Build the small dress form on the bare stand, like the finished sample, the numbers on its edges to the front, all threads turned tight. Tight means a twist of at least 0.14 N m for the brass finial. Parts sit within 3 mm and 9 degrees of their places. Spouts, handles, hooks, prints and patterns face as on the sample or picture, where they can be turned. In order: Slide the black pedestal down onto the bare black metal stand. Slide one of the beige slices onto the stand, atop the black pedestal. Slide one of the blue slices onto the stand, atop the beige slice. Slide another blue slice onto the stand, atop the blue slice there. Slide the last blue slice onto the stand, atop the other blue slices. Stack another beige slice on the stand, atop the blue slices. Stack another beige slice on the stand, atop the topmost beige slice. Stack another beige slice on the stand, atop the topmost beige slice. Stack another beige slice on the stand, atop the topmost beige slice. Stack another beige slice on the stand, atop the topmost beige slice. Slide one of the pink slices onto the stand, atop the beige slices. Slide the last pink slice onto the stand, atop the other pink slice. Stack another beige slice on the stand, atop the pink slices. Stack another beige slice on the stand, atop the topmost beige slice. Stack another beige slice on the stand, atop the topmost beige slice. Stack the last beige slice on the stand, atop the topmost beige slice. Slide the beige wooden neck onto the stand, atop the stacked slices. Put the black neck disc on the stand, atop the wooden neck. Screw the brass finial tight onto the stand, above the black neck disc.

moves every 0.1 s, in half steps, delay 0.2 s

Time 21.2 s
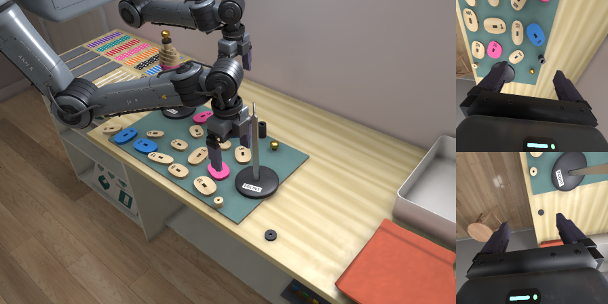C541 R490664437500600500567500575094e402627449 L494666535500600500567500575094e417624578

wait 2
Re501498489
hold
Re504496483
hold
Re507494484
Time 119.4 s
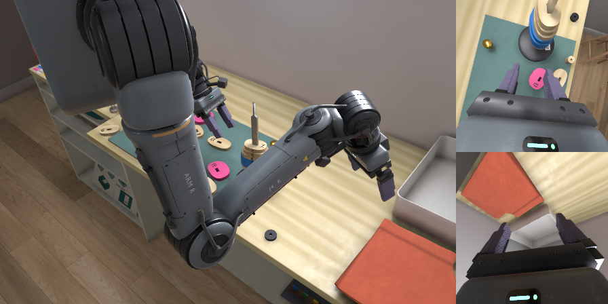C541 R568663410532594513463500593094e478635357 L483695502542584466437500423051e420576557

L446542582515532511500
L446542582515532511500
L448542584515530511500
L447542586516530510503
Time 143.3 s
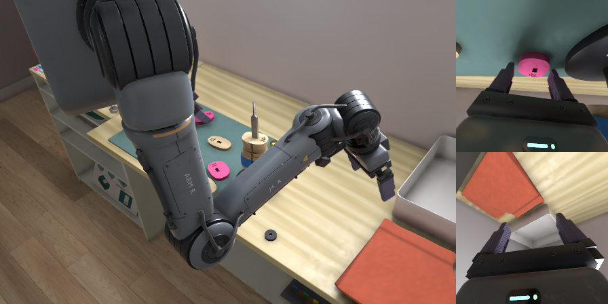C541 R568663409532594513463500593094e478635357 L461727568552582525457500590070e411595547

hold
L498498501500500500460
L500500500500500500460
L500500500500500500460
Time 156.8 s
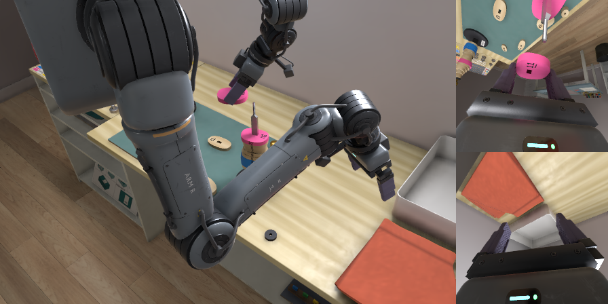C541 R568663410532594513463500593094e478635357 L492649482444582512478500402062e497542520

L550504479500522500500
L543508482500516500500
L525506489
L509502498502502499500
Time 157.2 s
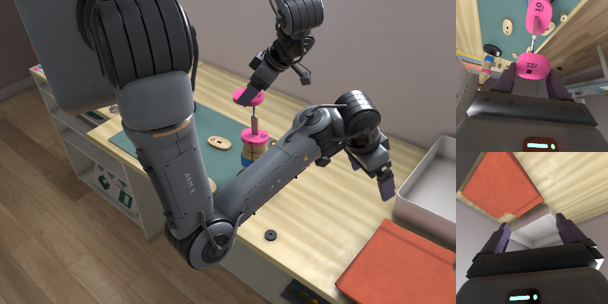C541 R568663409532594512463500593094e478635357 L502648478447582523460500408062e504539505

hold
hold
L500510500500502500500
L500522500500506500500
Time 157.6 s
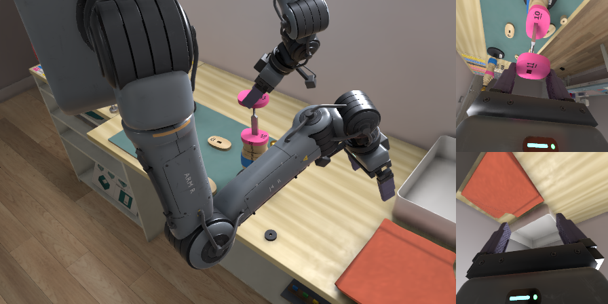C541 R568663410532594513463500593094e478635357 L504649477448582524458500409062e506540501

L497534500
L499540498
L500548500
L500554500
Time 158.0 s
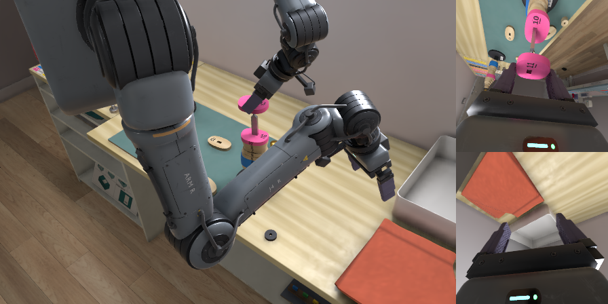C541 R568663410532594513463500593094e478635357 L504654477448582526456500410062e506543499

L500550500
L500546500499500498500
L500556500
L500566500
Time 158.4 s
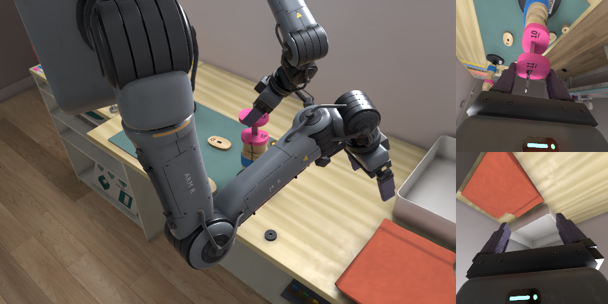C541 R568663410532594513463500593094e478635357 L504665477448582526456500410062e507552496

L500552497
L500532500
L500514500
hold
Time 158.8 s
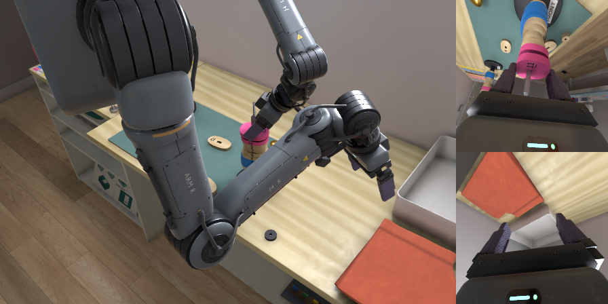C541 R568663410532594513463500593094e478635357 L504677477449582525456500410062e507561493

hold
L500500500500500500510
L500500500500500500508
hold
hold
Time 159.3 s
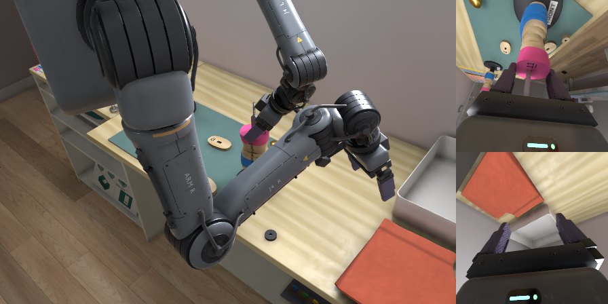C541 R568663410532594513463500593094e478635357 L504678478449582526456500410062e507563493

hold
hold
L500490500
L500472500
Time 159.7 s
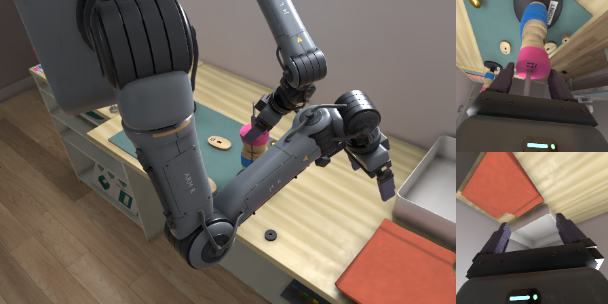C541 R568663410532594513463500593094e478635357 L504678478449582525456500410070e507563493

L503444500
L503416500
L503398500
L500392500
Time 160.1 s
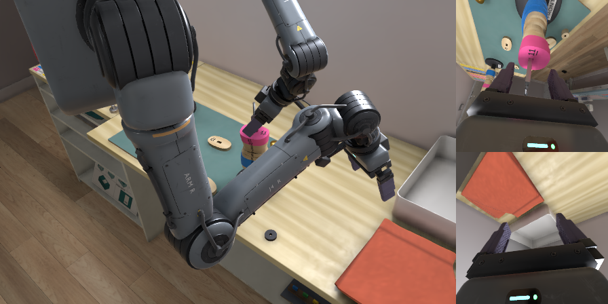C541 R568663409532594513463500593094e478635357 L505669477449582525456500410070e507557495

L492400499498504501500e489412512
L474416501500508503500e487414506
L449440499501516502500e486442509
L423468499501526502500
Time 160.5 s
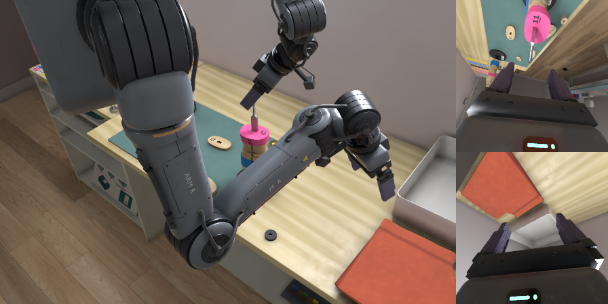C541 R568663410532594513463500593094e478635357 L504647477450582526454500411070e506539500

L415506501501530502500
L421546499500530500500
L433576499498524501500
L449594499498518501500
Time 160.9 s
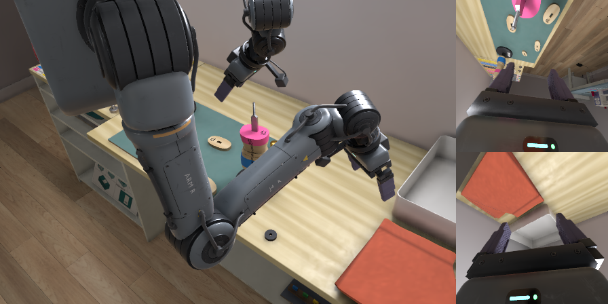C541 R568663410532594513463500593094e478635357 L487644477456582536438501422070e504532502

L462602501500514500500e515594474
L470604499500512500500e508600472
L473606499500510500500e501596470
L475606498499508498500e492600481
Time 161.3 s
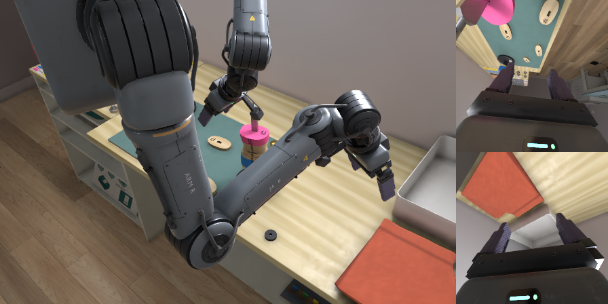C541 R568663410532594513463500593094e478635357 L477664477460582542428500431070e507549496

L476606499499508498500e479610494
L476606499500510500500e467616499
L474606501500510500500e461610494
L474606501499510498500e455604491
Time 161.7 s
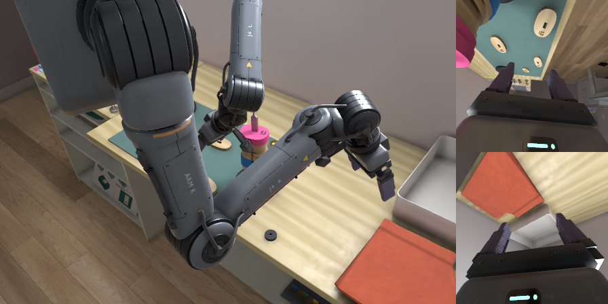C541 R568663410532594513463500593094e478635357 L471688477463582544423500436070e505572492

L479602500499508498500e450596490
L483596499499506498500e447586487
L489582499500504497500e450572487
L493560501e458554491
